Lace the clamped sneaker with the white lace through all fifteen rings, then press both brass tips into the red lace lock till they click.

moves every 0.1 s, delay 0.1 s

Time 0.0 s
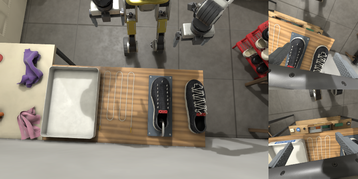C579 R468678360500600500600500504110e416629409 L554674332500600500600500504110e600631386

hold
B500500504
B500500514
B500500527
R501500500 L501500500 B500500540
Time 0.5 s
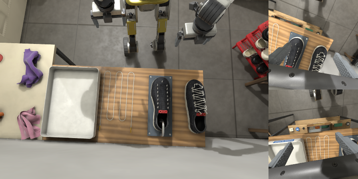C579 R472678358500600500600500509110e418629405 L559674333500600500600500509110e602631390

B500500551
R501500500 L501500501 B500500560
L501500501 B500500567
R501500500 L501500500 B500500571
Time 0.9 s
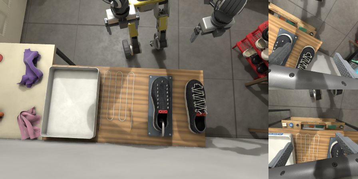C579 R489678350500600500596500526110e427629387 L578674342500600500596500526110e612631405

L501500500 B500500573
B500500572
B500500569
B500500563
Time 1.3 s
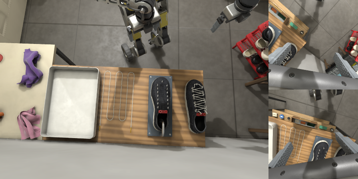C579 R511678346500600500588500547110e442629368 L600674358500600500588500547110e619631427

B500500554
B500500544
L499500499 B500500532
B500500519
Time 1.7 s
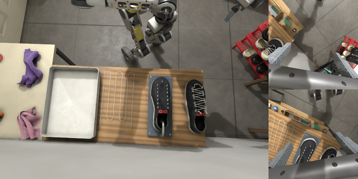C579 R525678346500600500581500559110e454629358 L612674370500600500581500559110e620631441

R499500499 L499500499
L499500499
R499500500
hold
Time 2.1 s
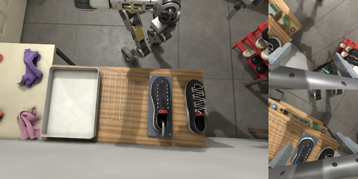C579 R526678346500600500580500560110e455629357 L612674371500600500580500560110e620631441

hold
hold
B502500500
B511500500
B526500500
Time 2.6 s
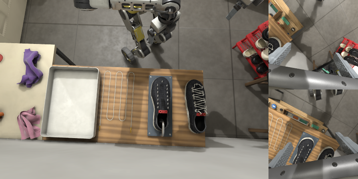C579 R526677345500600500580500560110e456629356 L613674370500600500580500560110e621631440

B541500500
B550500500
B552500500
B548500500
